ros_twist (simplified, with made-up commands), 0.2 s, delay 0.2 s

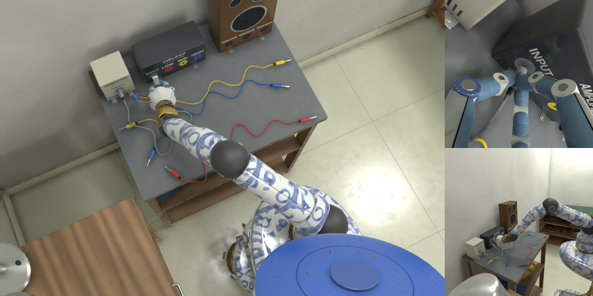R 712 287 57, 84 -5 -54, 22 -88 42, 3, tips 0 -12 146, 4 2 143, -9 9 146. Base. Camera -1 332 1570, 27 -11 -96, -36 -93 0

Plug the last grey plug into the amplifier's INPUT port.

twist: {linear: {x: -0.010, y: 0.001, z: 0.000}, angular: {x: 0.01, y: -0.25, z: 0.07}}
gripper: {position: 0.001}
thumb: {thumb_x: 0.000, thumb_y: -0.047, thumb_z: 0.022}
index: {index_x: 0.024, index_y: 0.017, index_z: 0.015}
middle: {middle_x: -0.050, middle_y: 0.040, middle_z: 0.032}
cmd_vel: {linear: {x: 0.000, y: 0.000}, angular: {z: 0.00}}
